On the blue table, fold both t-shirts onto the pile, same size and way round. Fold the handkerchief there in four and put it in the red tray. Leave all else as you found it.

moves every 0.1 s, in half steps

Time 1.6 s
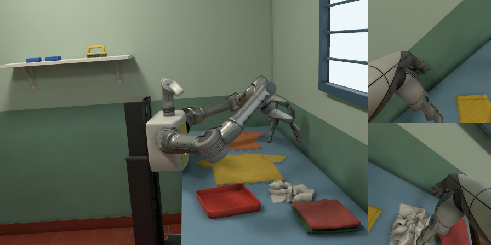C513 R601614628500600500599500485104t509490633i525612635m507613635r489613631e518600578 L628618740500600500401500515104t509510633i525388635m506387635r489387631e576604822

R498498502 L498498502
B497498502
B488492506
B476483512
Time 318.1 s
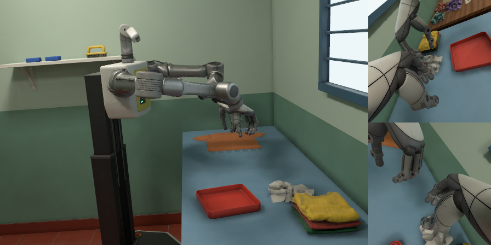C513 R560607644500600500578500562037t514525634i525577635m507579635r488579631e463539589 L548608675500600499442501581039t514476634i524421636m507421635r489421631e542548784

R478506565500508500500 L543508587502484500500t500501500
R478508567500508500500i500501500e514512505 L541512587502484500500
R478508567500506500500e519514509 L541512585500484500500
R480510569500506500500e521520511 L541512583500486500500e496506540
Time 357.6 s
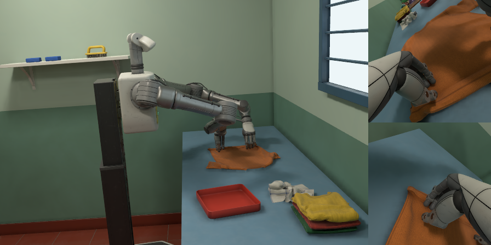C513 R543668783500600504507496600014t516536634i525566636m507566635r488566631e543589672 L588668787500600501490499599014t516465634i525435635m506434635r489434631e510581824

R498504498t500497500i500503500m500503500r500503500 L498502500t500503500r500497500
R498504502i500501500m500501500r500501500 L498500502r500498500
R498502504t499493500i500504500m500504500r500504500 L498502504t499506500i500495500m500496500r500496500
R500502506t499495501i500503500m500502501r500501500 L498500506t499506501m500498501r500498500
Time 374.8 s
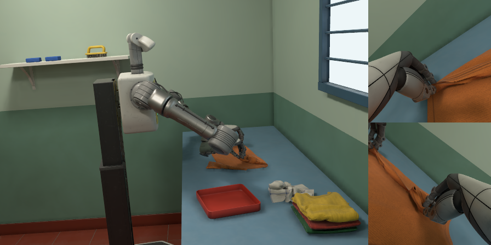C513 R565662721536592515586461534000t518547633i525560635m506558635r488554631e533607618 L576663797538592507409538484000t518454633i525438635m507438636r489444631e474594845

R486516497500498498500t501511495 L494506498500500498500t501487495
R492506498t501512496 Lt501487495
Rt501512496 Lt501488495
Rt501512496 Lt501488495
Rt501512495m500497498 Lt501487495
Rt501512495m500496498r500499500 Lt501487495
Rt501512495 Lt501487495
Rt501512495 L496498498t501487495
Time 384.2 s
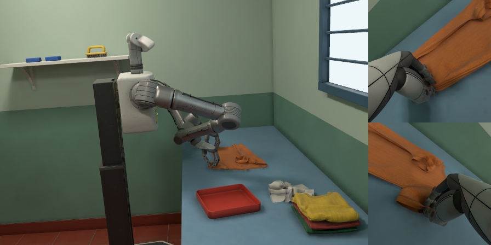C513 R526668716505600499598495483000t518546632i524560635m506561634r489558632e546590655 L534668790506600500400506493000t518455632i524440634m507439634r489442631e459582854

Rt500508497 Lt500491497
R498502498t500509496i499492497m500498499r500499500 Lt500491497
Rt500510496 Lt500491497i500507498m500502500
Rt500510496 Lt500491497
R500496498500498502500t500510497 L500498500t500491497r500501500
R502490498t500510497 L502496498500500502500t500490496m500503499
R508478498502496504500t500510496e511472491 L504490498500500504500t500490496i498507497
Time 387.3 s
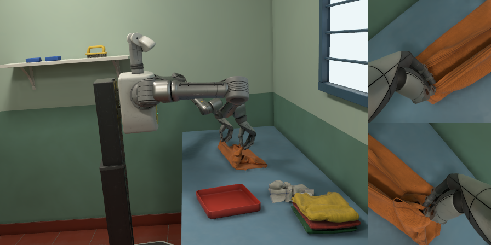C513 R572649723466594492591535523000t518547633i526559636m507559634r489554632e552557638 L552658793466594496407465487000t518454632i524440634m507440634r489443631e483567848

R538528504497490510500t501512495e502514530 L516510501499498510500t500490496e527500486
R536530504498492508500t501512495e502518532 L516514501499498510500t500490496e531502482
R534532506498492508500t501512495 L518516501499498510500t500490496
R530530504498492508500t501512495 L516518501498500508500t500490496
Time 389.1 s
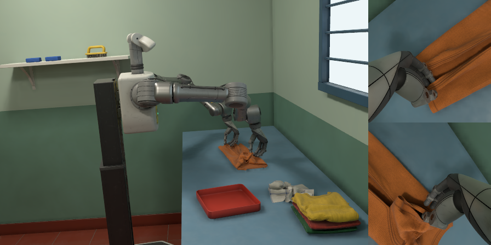C513 R585659725457589485584545531023t516532634i525571635m507572635r489572632e552565649 L558663795456589493412455486024t516468634i525428636m507427635r489431631e492569843

R504490498t498489501i500508500r500507500 L504490498r500490500
R504490498 L504490498
R504492500 L504488498t500501500
R504492500 L504488498
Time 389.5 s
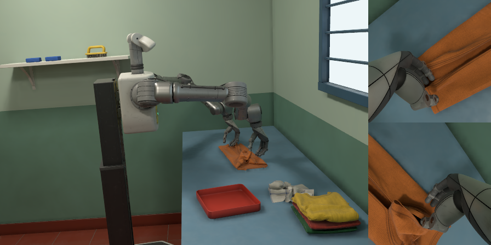C513 R586657726457589485584545531034t514525634i524576635m507576635r489576632e552564649 L560662795456589493412455486034t514475634i525424636m506424636r489424631e492568843

R504490498 L504490500
R504490498 L504490500
R504490498 L504490498500500502500
R502490498i500501500m500501500r500501500 L502490498500502500500t500501500i500499500m500499500r500499500
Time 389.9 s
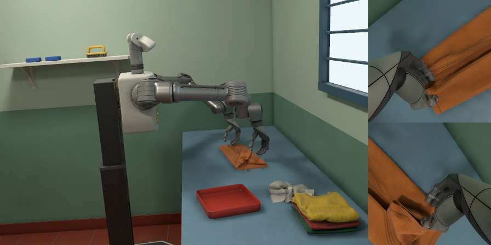C513 R588656726457589485584545531034t514525634i524576635m507576635r489576632e552563650 L561660795455589493412454486034t514475634i525424636m506424636r489424631e493567842

R500488500500496498500 L502488498500506496500
R496484502502494494500 L504482500500510494500
R494476504505490490500 L508476500498516492500
R492470506505488488500 L510470501499520488500
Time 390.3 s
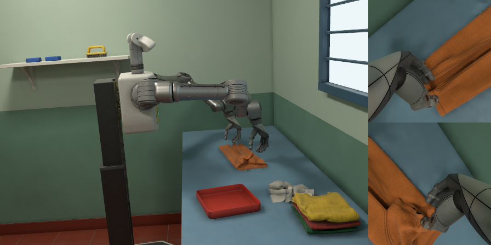C513 R587652727462591484584541536035t514525634i525577635m507577635r489577632e553561648 L563656795459591496409459494036t514475634i525423636m506423636r489423631e492565843

R489464509507486488500e501474490 L510466501499524484500
R489464513507484486500e500476492 L510466503499526484500
R487466517507484484500 L510468505499528484500
R485474519507484486500 L512474503499528484500
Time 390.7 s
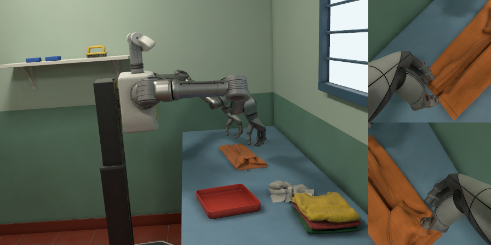C513 R586645730474595485583530547035t514525634i525577635m507577635r489577632e553556645 L566650797470595503405470513036t514475634i525423636m506423636r489423631e488562846

R485480519509484487500 L510480503499528484500
R485486521509482487500t500498500i500502500m500502500r500502500 L508486502497526486500t500502500i500498500m500498500r500498500
R480492525507480490500t499497500i500503500m500503500r500503500 L508492502497526488500t500503500i500497500m500497500r500497500
R476496529506478492500 L508496504497526490500
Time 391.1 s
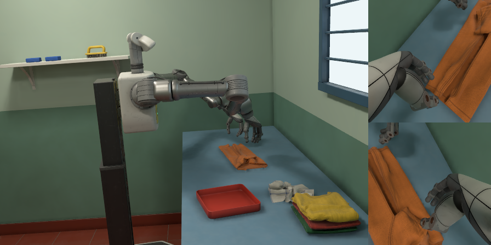C513 R583643736484598487577520560039t514523634i525579635m507579635r488579632e553556644 L569648798481598506407480532040t514477634i525421636m506421636r489421631e485561848

R472500534508476494500 L508498504494526492500
R468500540508476496500 L508498504494524494500
R463500544506476496500 L508498504494524494500
R459500550506478494500e500508530 L508498504494526494500e508488494
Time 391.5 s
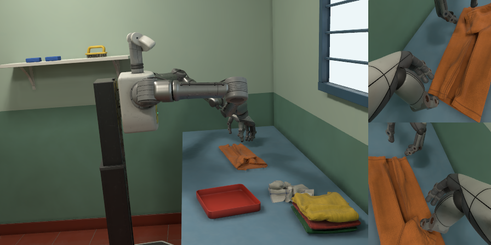C513 R576643745490599490566515574041t514522635i525580635m507580635r488580632e553558647 L571648799487599505414486550041t514478634i525420636m506420636r489420631e484559848

R455500553506478494500 L508496504494526494500
R455498555508476496500 L508496504496524494500
R453500555508476496500 L506496504496524494500
R455500557508476496500 L504498502494526494500
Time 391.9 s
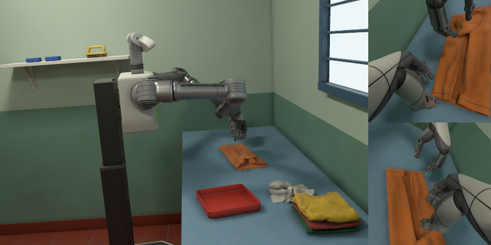C513 R567644757494600493553509585041t514522635i525580635m507580635r488580632e552561654 L573648801492600504425492565041t514478634i525420636m506420636r489420631e485557848

R455500557506476496500 L504498502494526494500
R456500560506476494500e495510550 L502498502496526494500
R460500558508478494500e493508544 L502496502496526494500
R463502556508476496500 L500498502496526496500
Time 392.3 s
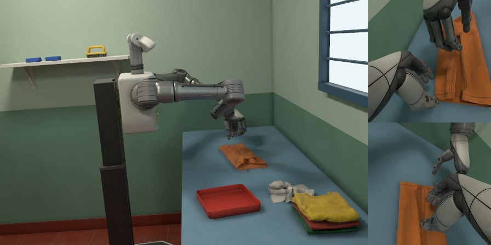C513 R558644770498600498537503593041t514522635i525580635m507580635r488580632e551563663 L574648802498600501438498579042t514478634i525420636m506420636r489420631e486559847

R467502552504476496500 L500498498496526496500
R471508550502476498500 L498502496496526496500
R475512553502478500500 L498506498496526498500
R477518553502478500500 L498512498496526498500
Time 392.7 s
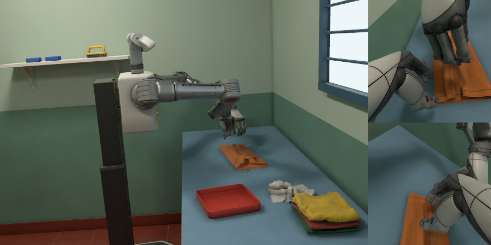C513 R552647782499600499521502598041t514522635i525580635m507580635r488580632e549563673 L574649801500600498454502589042t514478634i525420636m506420636r489420631e487564846

R479524551500478500500 L498516498496526498500
R479528549500478500500 L498516496496524500500
R481526545500480500500 L498516496498522500500
R486524537500482500500e472500562 L498514496498518500500e523520481
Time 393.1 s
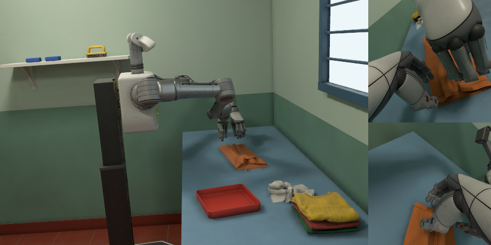C513 R549653792499600498505502600041t514522635i525580635m507580635r488580632e543563687 L574653801501600496471504595042t514478634i525420636m506420636r489420631e490570844

R490516525500488498500 L498510498498514500500
R491508515500492498500 L498506496500510500500
hold
R496500500
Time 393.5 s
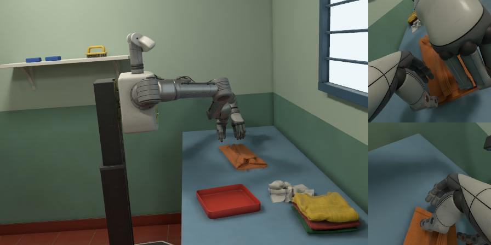C513 R548655796500600498500502600041t514522635i525580635m507580635r488580632e540563693 L574655801500600495476505597042t514478634i525420636m506420636r489420631e492571842

hold
hold
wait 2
R496496494
hold
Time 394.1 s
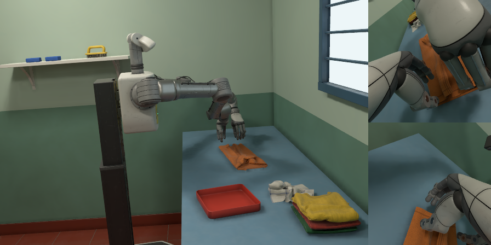C513 R548655796500600498500502600041t514522635i525580635m507580635r488580632e540564693 L574655801500600495476505597042t514478634i525420636m506420636r489420631e492571842

hold
hold
R496502498t500499500i500501500m500501500r500501500 L498502498t500501500i500499500m500499500r500499500
R496506498 L498508500
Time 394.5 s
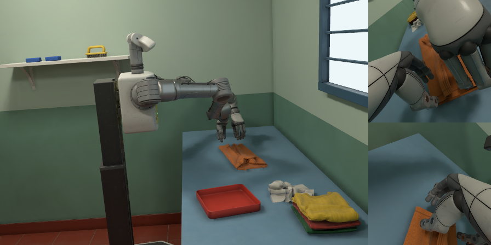C513 R548656796500600498500502600042t514522635i525580635m507580635r488580632e540564693 L574655801500600495476505597042t514478634i525420636m506420636r489420631e492571842

R496514500 L498514500
R498518500500502500500e494534506 L498518500500502498500
R500524502e492550502 L498524500
R500526502e490556501 L500528502500502500500
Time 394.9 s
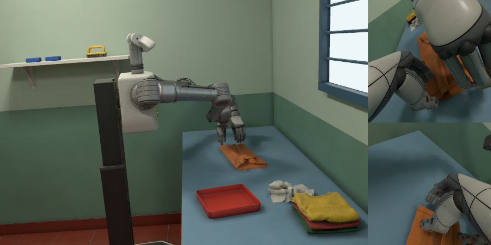C513 R548660797499600497501503600043t514521635i525580635m507581635r488581632e539570694 L574660801501600495477505597043t514479634i525419636m506419636r489419631e493574841

R500526502502502498500e488556497 L500528502500502500500
R500526502e486554501 L500526500500502498500
R500526502e484548505 L498524500
R498522502e485538509 L498522502
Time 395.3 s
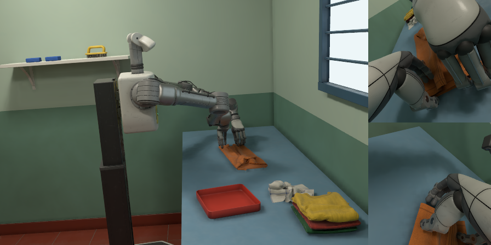C513 R549666798500600498501502600043t514521635i525580635m507581635r488581632e537580693 L575666802501600495478505597043t514479634i525419636m506419636r489419631e494578839

R498514502e488524507 L498516500500502500500
R498510500 L498510498
hold
R498502496t500503500i500499500m500498500r500498500 Lt500498500i500502500m500502500r500502500
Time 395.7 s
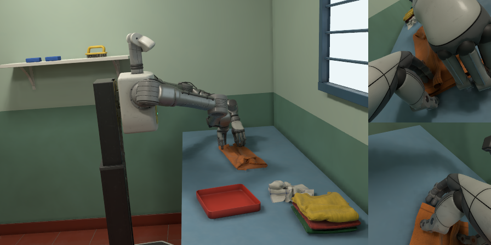C513 R548668798500600498501502600044t514521634i525580635m507581635r488581632e536583694 L575668802502600494479506598043t514479634i525420636m506420635r489419631e495580838

R498502494t500505499m500499500r500496500 L500504498t500496500i500503500r500505500
R498502492t501510498i500496499m500497499r500494500 L500502496t500499500i500502500r500501500
R498502492t501504500i500498500m500497500r500497500 L498502494r500503500
R498502492t501504500i500496500m500495500r500498500 L498502494t500495499i499504499m500502499r500505500
